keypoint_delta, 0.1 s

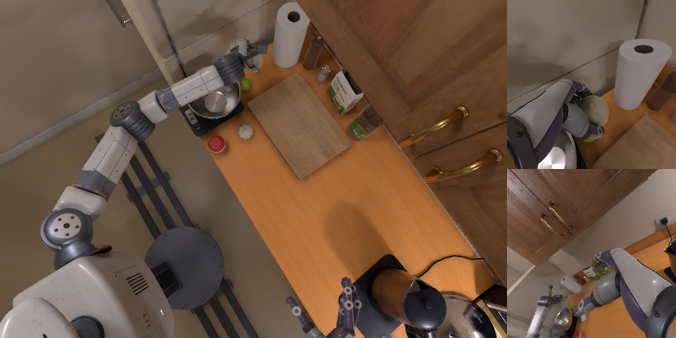R 142 616 -136, -28 21 94, 96 -4 29, 96, tips 15 -12 123, 21 106 124, 4 106 125, -13 107 122, -28 104 102. L 18 934 552, 45 89 13, 29 0 -96, 65, tips 15 -7 125, 21 -87 125, 3 -87 125, -12 -81 121, -28 -90 109. Camera 2018, 2 98 18, 100 -2 0

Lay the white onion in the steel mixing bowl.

R499500500500499499500499499 L466477477470511503493507479t501483499i499510500m500509499r500500500l500500500
